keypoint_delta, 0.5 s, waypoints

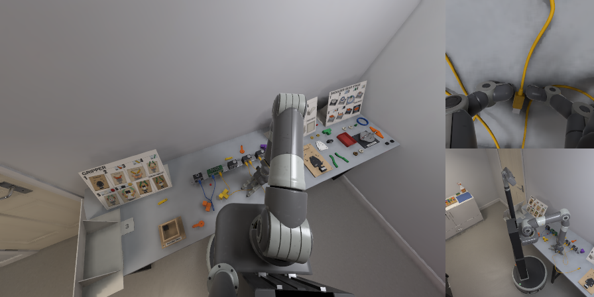R 259 1040 408, 0 100 1, -84 1 -54, 18, tips 0 -22 157, 30 125 156, 0 19 159, -30 125 156. Base. Camera 1043, 0 83 56, 100 0 0

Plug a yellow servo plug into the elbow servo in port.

R500502499488500493512500508t500507500i500500500m500492500r500500500 B500500500
